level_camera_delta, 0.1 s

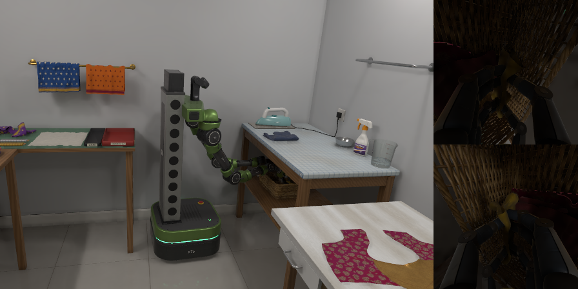R 619 1013 2398, 54 79 28, -76 60 -24, 0, tips 0 -7 142, 12 8 145, -12 8 145. L 595 1013 2480, 60 79 7, 75 -60 28, 0, tips 0 7 143, 12 -8 145, -12 -9 145. Base. Camera 1478, 2 30 96, 100 -6 0

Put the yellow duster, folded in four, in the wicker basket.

R492510497498500503500t500506498i500495498m500494498 L492510499500500504500t500493497i500506498m500507498 B500500500
